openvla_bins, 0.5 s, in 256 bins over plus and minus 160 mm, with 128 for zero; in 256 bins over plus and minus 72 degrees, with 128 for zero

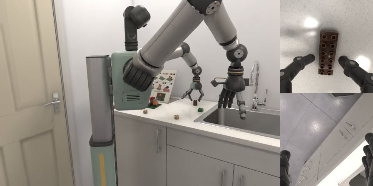R 391 70 866, 3 98 22, -7 -21 97, 126, tips 0 -75 145, 23 74 147, 0 74 147, -23 74 147. L 449 52 1671, 1 98 22, 97 5 -24, 41, tips 0 31 145, 23 -102 129, 0 -28 147, -23 -102 129. Base. Camera 468, -3 -98 -22

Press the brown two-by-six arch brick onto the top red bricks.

128 128 128 128 128 128 255 128 128 128 128 128 128 128 128 128 128 128 128 128 137 130 128 128 128 27 128 121 127 128 128 128 128 137 127 128 128 128 128 128 128
